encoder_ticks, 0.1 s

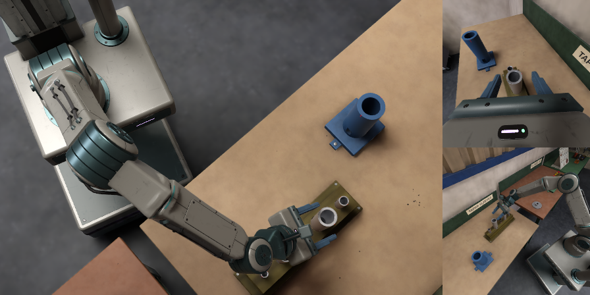R joints -4 44 26 88 54 43 71, 595 389 221, -1 82 -57, 100 1 0, 67. Torso joints 480. Camera 646 107 1478, -23 12 -97, 42 91 1
2006,2551,2345,3046,2658,2540,2855,67,480

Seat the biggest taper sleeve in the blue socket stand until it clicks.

1995,2563,2344,3037,2652,2537,2851,67,480
